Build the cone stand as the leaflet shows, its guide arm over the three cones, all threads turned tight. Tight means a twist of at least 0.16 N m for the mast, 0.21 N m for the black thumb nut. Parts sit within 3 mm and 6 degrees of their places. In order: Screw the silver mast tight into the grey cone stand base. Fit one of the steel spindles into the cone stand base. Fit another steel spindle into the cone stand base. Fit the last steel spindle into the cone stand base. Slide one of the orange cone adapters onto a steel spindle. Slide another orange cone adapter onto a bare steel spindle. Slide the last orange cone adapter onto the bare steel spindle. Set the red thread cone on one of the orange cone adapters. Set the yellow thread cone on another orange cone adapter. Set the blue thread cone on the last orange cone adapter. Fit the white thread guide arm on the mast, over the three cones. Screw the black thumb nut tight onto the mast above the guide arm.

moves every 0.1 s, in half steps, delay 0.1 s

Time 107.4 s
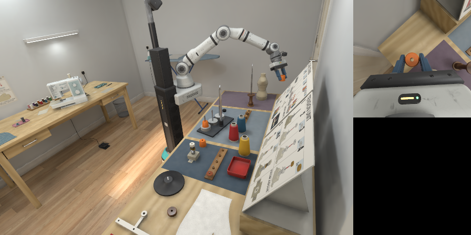C529 R673633582519585450407499462038e580547629

R485460609500484500500
R480462610500484500500
R477468610500484500500
R473470609502484500500
R472476602502486500500
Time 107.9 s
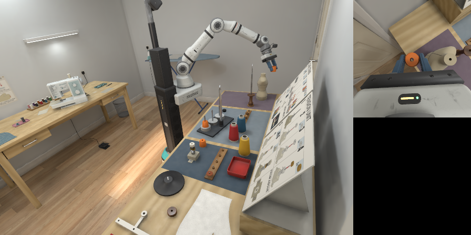C529 R669623610527584453414499449038e571534642

R473478597500486498500
R477484581500488498500
R480486563500490500500
R485492542
R493494525502496500500
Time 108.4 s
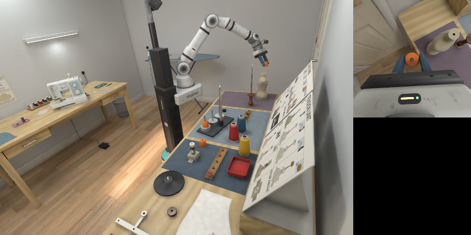C529 R663619631532584457420500441038e562526651

R495498513
R499498504
hold
hold
hold
